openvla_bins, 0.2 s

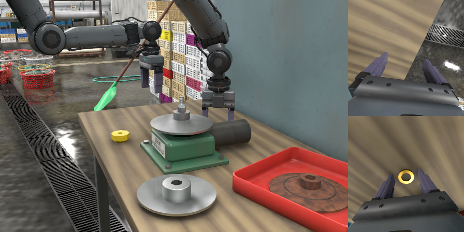R 134 38 1103, 1 95 30, 99 3 -13, 64. L -84 -108 1351, 0 95 30, -52 -25 81, 94. Camera 380, 0 -95 -30

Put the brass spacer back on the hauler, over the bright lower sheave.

128 128 128 128 128 128 65 128 128 128 128 128 128 255
